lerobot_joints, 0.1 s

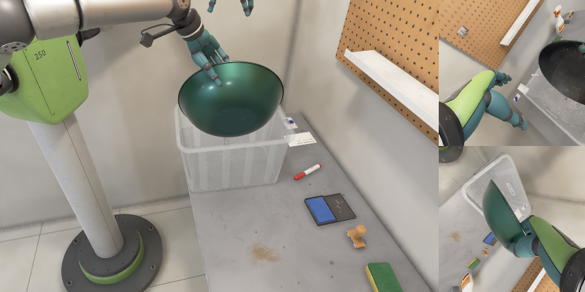R joints 127 12 -115 83 -66 57 119, 606 16 472, 67 -27 -69, -23 81 -54, 0, tips 18 43 124, 23 55 126, 4 53 125, -13 53 122, -28 55 109. L joints 101 49 -59 95 73 -103 41, 562 276 571, 0 0 -100, -100 -4 0, 96, tips 15 12 123, 21 -106 124, 4 -106 125, -13 -107 122, -28 -104 102. Camera 807 -667 881, -21 72 -66, 96 28 0
{"right_j1.pos": 127.5, "right_j2.pos": 12.5, "right_j3.pos": -114.7, "right_j4.pos": 82.9, "right_j5.pos": -66.0, "right_j6.pos": 56.7, "right_j7.pos": 118.7, "right_grip.pos": 0, "right_thumb_x.pos": 17.8, "right_thumb_y.pos": 42.6, "right_thumb_z.pos": 123.9, "right_index_x.pos": 22.8, "right_index_y.pos": 54.6, "right_index_z.pos": 125.8, "right_middle_x.pos": 4.4, "right_middle_y.pos": 52.7, "right_middle_z.pos": 125.2, "right_ring_x.pos": -12.6, "right_ring_y.pos": 52.6, "right_ring_z.pos": 121.5, "right_little_x.pos": -27.7, "right_little_y.pos": 54.8, "right_little_z.pos": 109.5, "left_j1.pos": 101.1, "left_j2.pos": 48.9, "left_j3.pos": -58.6, "left_j4.pos": 94.7, "left_j5.pos": 72.8, "left_j6.pos": -103.1, "left_j7.pos": 41.2, "left_grip.pos": 100, "left_thumb_x.pos": 15.0, "left_thumb_y.pos": 11.9, "left_thumb_z.pos": 123.1, "left_index_x.pos": 21.1, "left_index_y.pos": -105.6, "left_index_z.pos": 124.2, "left_middle_x.pos": 4.0, "left_middle_y.pos": -106.2, "left_middle_z.pos": 125.3, "left_ring_x.pos": -12.6, "left_ring_y.pos": -106.9, "left_ring_z.pos": 121.5, "left_little_x.pos": -28.2, "left_little_y.pos": -104.3, "left_little_z.pos": 102.2}

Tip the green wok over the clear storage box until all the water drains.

{"right_j1.pos": 129.5, "right_j2.pos": 7.3, "right_j3.pos": -115.6, "right_j4.pos": 82.1, "right_j5.pos": -68.0, "right_j6.pos": 58.7, "right_j7.pos": 120.5, "right_grip.pos": 0, "right_thumb_x.pos": 19.6, "right_thumb_y.pos": 77.8, "right_thumb_z.pos": 103.1, "right_index_x.pos": 19.8, "right_index_y.pos": 38.6, "right_index_z.pos": 118.8, "right_middle_x.pos": 4.7, "right_middle_y.pos": 48.5, "right_middle_z.pos": 123.1, "right_ring_x.pos": -11.5, "right_ring_y.pos": 48.5, "right_ring_z.pos": 120.0, "right_little_x.pos": -27.7, "right_little_y.pos": 49.8, "right_little_z.pos": 108.5, "left_j1.pos": 101.1, "left_j2.pos": 48.9, "left_j3.pos": -58.6, "left_j4.pos": 94.8, "left_j5.pos": 72.8, "left_j6.pos": -103.1, "left_j7.pos": 41.2, "left_grip.pos": 100, "left_thumb_x.pos": 15.0, "left_thumb_y.pos": 11.9, "left_thumb_z.pos": 123.1, "left_index_x.pos": 21.1, "left_index_y.pos": -105.6, "left_index_z.pos": 124.2, "left_middle_x.pos": 4.0, "left_middle_y.pos": -106.2, "left_middle_z.pos": 125.3, "left_ring_x.pos": -12.6, "left_ring_y.pos": -106.9, "left_ring_z.pos": 121.5, "left_little_x.pos": -28.2, "left_little_y.pos": -104.3, "left_little_z.pos": 102.2}
